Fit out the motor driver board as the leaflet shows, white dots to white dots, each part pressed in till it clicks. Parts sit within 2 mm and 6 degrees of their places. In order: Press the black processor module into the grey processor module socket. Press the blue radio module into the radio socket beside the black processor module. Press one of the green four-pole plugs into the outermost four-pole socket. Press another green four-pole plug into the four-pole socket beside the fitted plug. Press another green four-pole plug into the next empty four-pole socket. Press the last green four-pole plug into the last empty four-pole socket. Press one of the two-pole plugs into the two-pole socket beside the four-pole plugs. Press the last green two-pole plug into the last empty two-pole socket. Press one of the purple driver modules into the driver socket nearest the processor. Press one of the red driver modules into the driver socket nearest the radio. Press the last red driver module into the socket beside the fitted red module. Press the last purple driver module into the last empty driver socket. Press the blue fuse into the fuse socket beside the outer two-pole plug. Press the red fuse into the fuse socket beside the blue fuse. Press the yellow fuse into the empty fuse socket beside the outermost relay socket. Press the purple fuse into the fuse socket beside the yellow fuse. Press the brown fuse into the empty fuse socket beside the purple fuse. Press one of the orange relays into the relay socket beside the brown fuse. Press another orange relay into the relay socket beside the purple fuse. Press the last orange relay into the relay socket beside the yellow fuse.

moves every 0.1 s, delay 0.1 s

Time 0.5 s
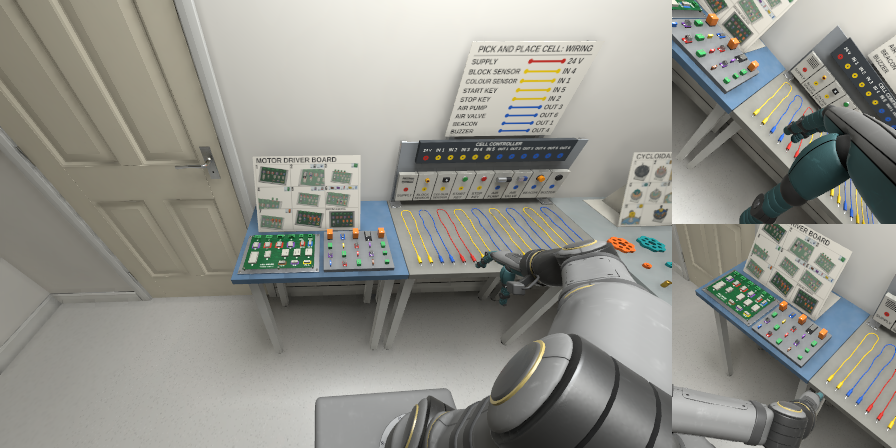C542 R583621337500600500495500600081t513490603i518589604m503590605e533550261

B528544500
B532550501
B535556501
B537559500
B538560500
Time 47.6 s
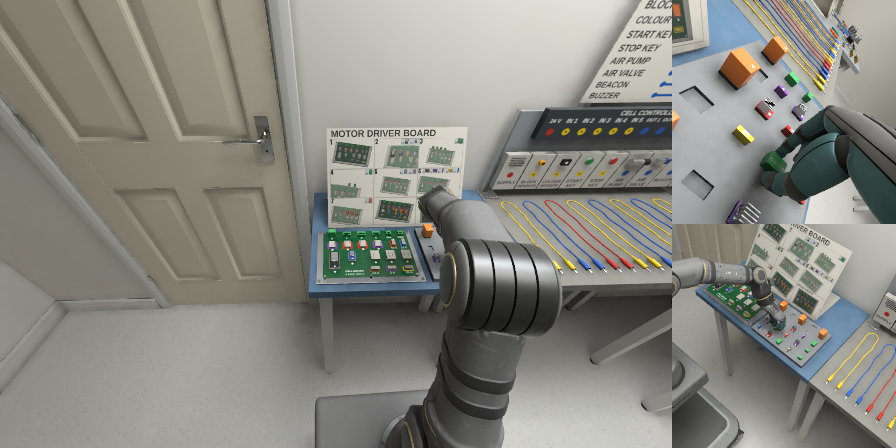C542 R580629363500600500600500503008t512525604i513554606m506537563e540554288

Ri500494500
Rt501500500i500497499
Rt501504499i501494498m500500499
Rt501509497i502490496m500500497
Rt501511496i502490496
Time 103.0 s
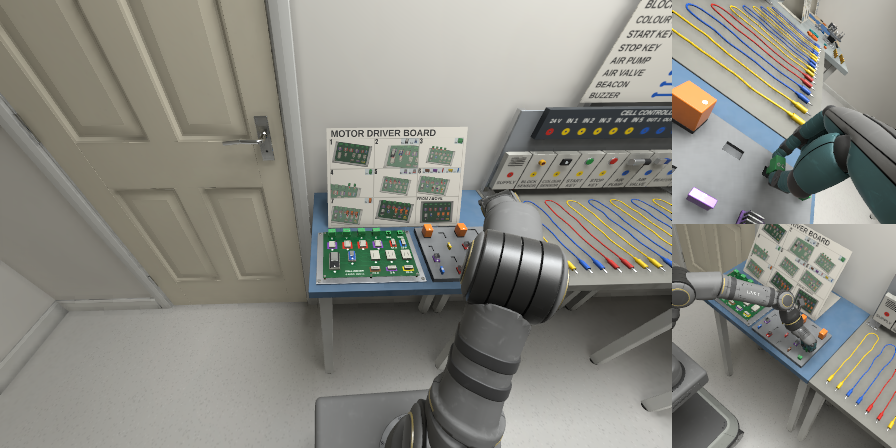C542 R618628365506599514600494499003t507528604i514550605m505538553e549557293

R500500502500478500500t504506499i500495499m500499501
R500500502500478500500t503505499m500499502
R501500501500478500500t503505499
R501500501500479501500i501495498m500500502
R501499502500479500500t502505499
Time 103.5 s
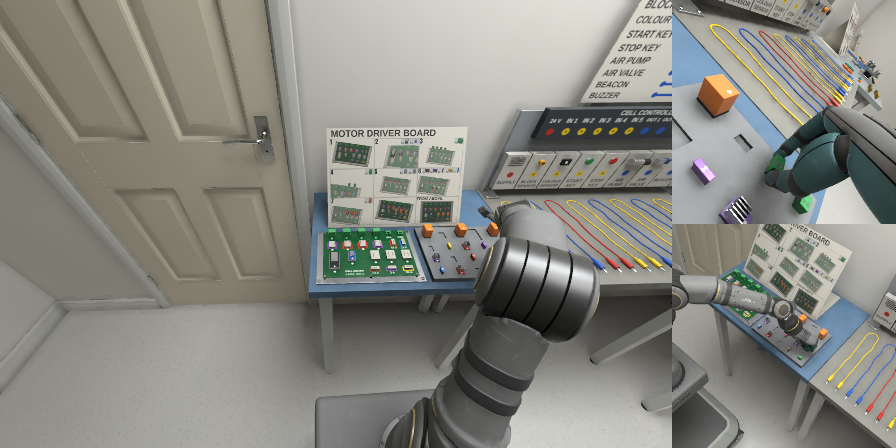C542 R618628365502599515596494527004t509528604i513551606m505537555e550556289

R500500502500479500500
R500500502501478500500m500500501
R500500501501478501500
R501499501500478501500t502505499
R500499502500479500500m500500501
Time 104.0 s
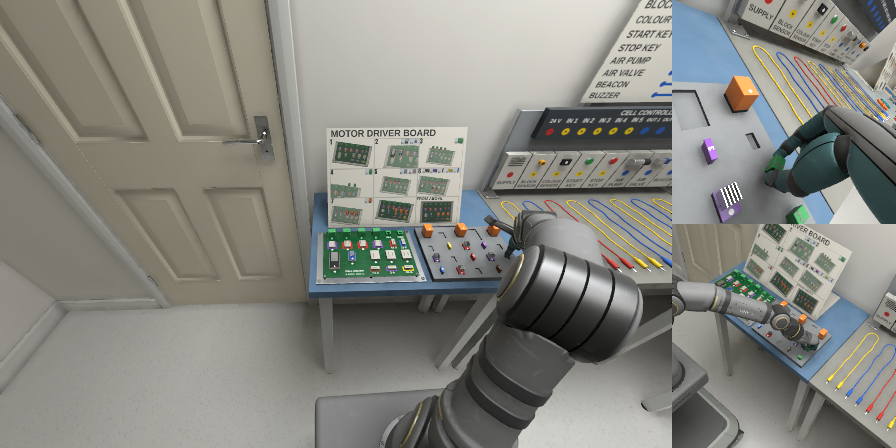C542 R618628366496599515583494555004t509527604i513551605m505537556e554555284

R500499502500479500500
R500500502500478500500i500496499
R501500502500478500500
R501501502500478500500
R500500503500478500500
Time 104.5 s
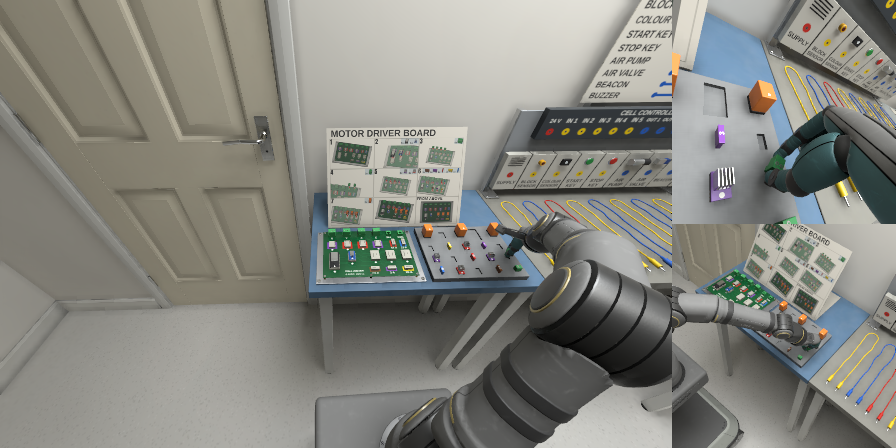C542 R616629363492599513562495578004t510527605i513551605m505537557e560557276

R500501502500478501500
R500500502500477501500
R500500502501477501500
R500500503501477500500
R500500503501477500500
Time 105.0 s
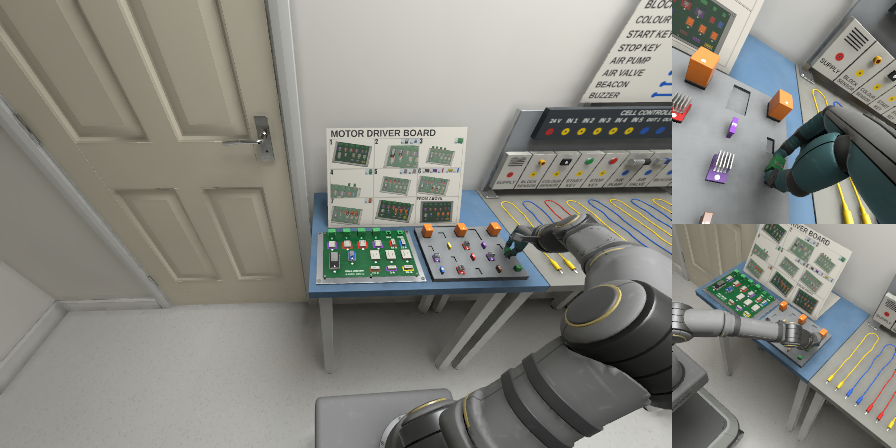C542 R616629364488599510531495595004t510527605i513551605m505537557e571562273

R500500502500477500500
R500500502500477500500e524519500
R500500502500478501500
R500500502500478501500
R500500502500478501500
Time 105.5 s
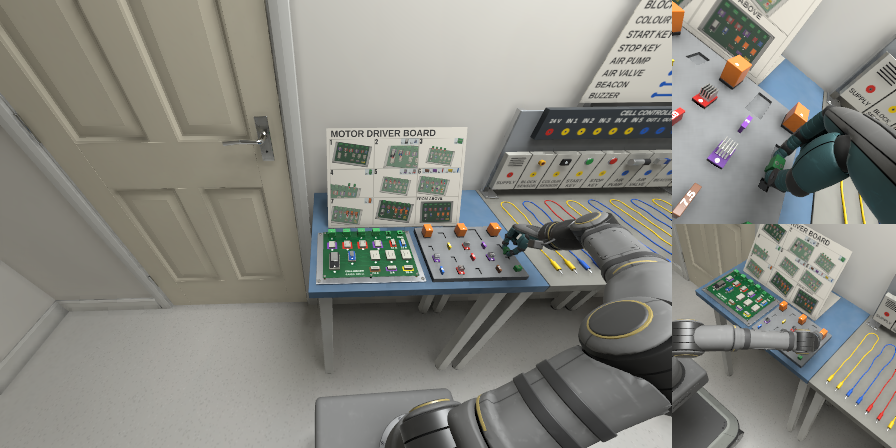C542 R616629364485599506502495600004t510527605i513551605m505537557e579568273

R499501503500477500500
R500501503500477500500
R499501503500479500500
R500501502500485500500
R499503501
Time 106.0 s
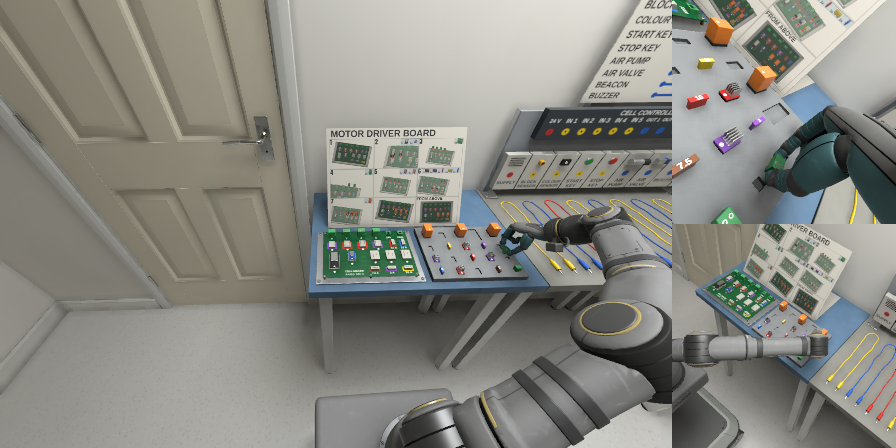C542 R617628369484599501470494595004t510527605i513551605m505537557e588576282

R500503500
Rt501503499i501496499
Rt500501500i500499500
Rt500499500i500501500
Rt500498500
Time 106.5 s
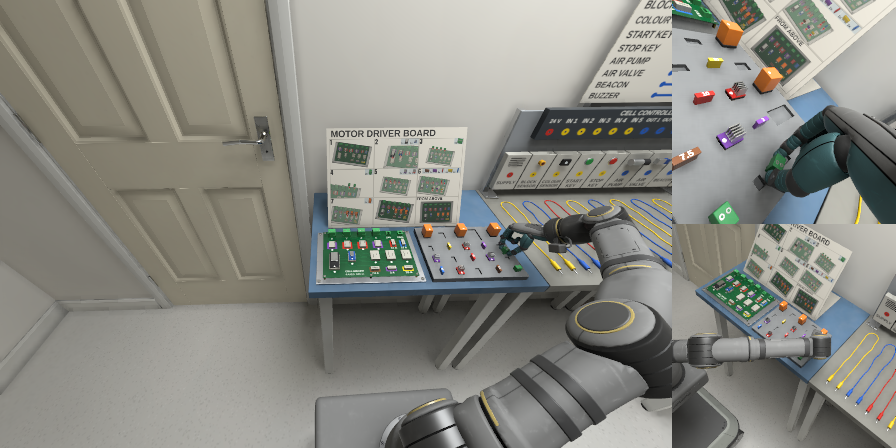C542 R616630365484599500466494594005t510527605i513552606m505537557e587580280

Rt500498500i500502500
Rt500497500i500503500
Rt501495500i500505500m500500501
Rt502496500i500503500m500500502
Rt502498500
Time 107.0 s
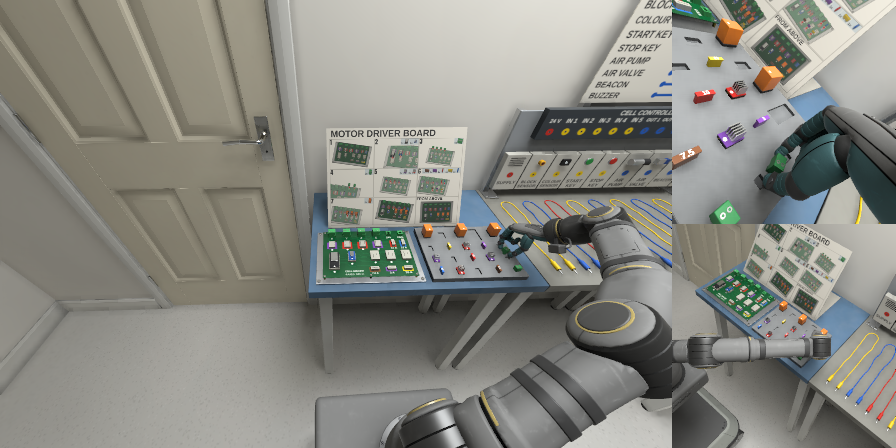C542 R617629369484599500466495594011t510523605i513556606m506537557e589579284

Rm500500502
Rt501500500m500500502
hold
Rm500500502
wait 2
R499499500500497494500m500500501
R499498500500494488500
R499497500501493486500
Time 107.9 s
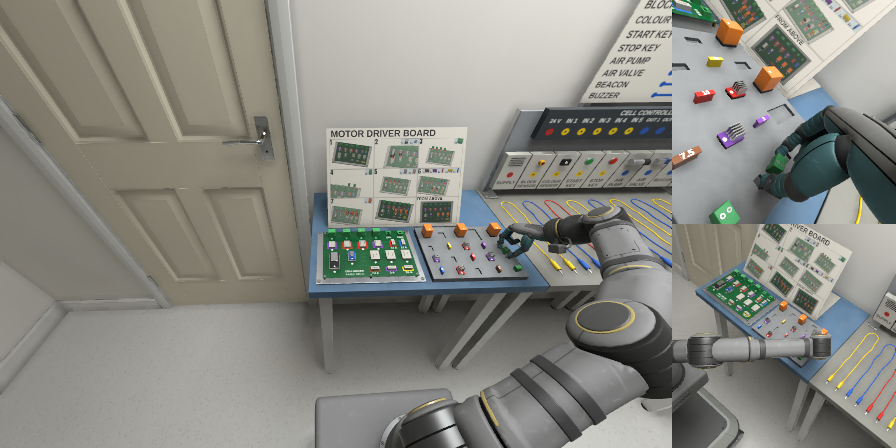C542 R617629369485599500465495594013t512522605i513557606m506537561e589579284

R499497500501494489500
R500497500500496493500
hold
hold
R499499500500500500500
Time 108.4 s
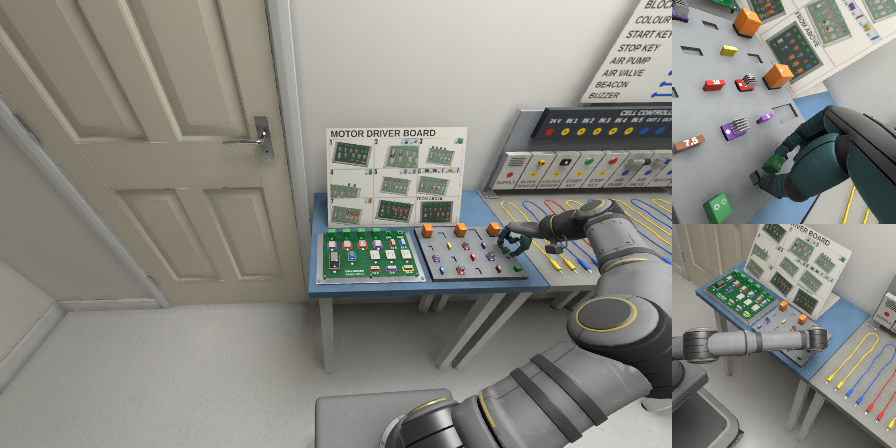C542 R616629365500600500458500591013t512522605i513557606m506537562e584576279

hold
Rt501506500i500494500
R500500501
Rt500505500i500494500
Rt500505500i501493500
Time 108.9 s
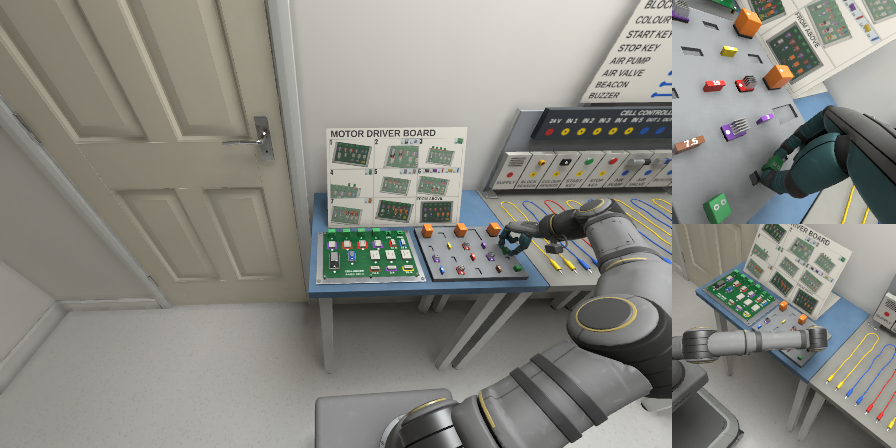C542 R616629365500600500458500591006t513526605i513552606m506537562e584576279

Rt500502499i500496499
Rt501506498i501493497m500500499
Rt501511496i502489495m500500497
Rt501512496
Rm500500497
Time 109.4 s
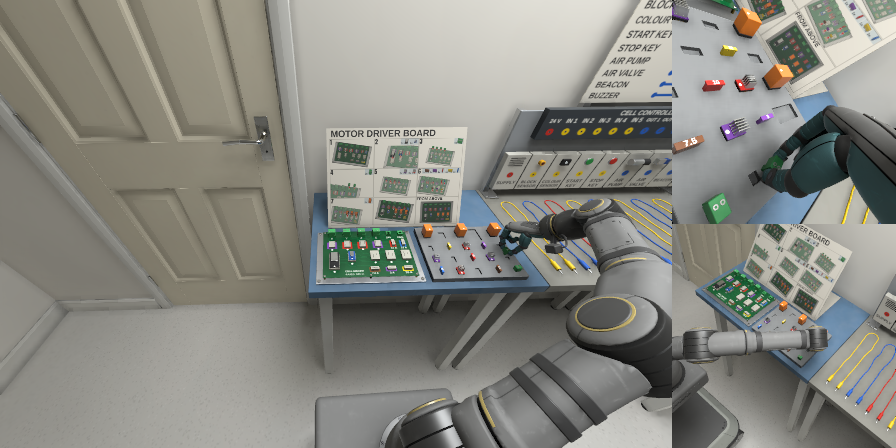C542 R617628369500600500458500591004t513527604i513550605m506537560e586575283

Rm500500497
hold
Rm500500497
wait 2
R500495500m500500498
R498489500
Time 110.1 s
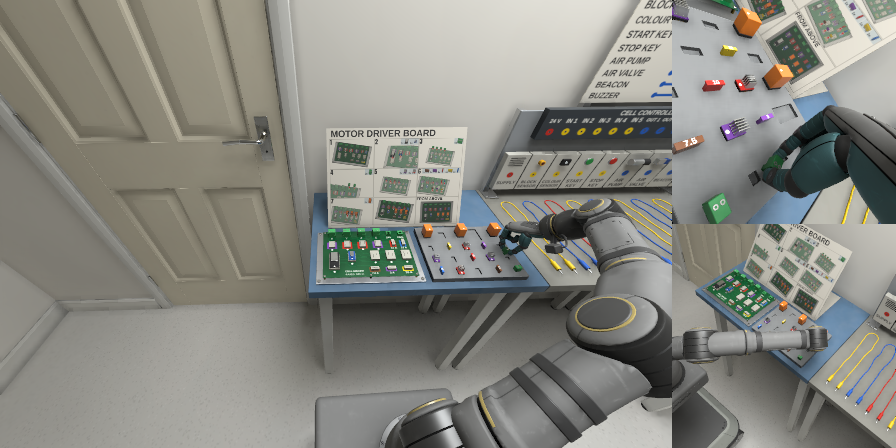C542 R617628369500600500458500591004t513527604i514550605m506537555e586575283

R488482503500502500500
R475478506500504500500m500501498
R459478510500507500500
R447481513501508500500
R439485515501509500500
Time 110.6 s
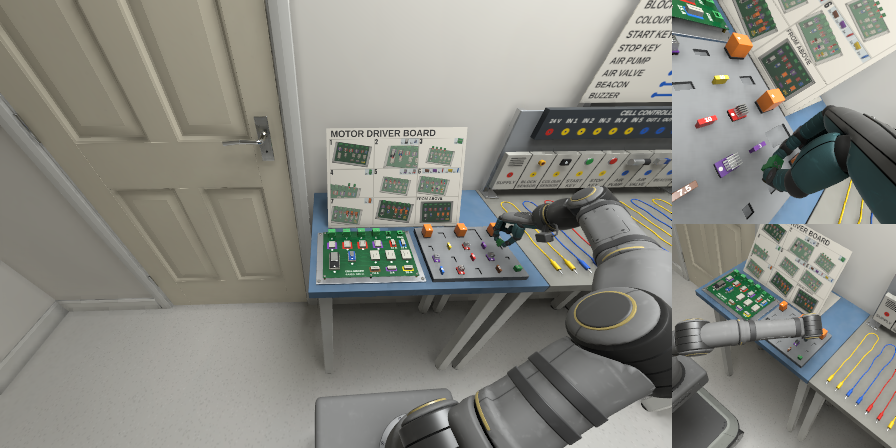C542 R606620371500600500463500593004t513528604i514550605m506538552e579567281

R435489516501509500500
R434493516500509501500
R434495516500509501500
R434497516500509501500
R434498516501509500500
